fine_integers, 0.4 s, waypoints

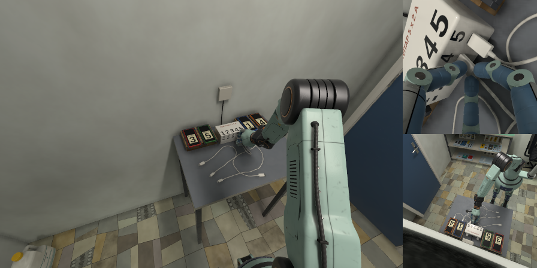R 583 -237 49, 71 2 -70, -70 -1 -71, 9, tips 0 -12 147, 10 8 146, -10 8 146. Base. Camera 48 184 713, 68 -23 -70, -32 -95 0
58336,-23675,4944,-17641,17354,-7195,914,0,-1235,14664,962,838,14600,-968,808,14593,0,0,0

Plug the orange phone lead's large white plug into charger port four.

59071,-23576,4876,-17629,17309,-7221,1037,0,-1251,14703,1213,521,14699,-1285,473,14706,10,0,1
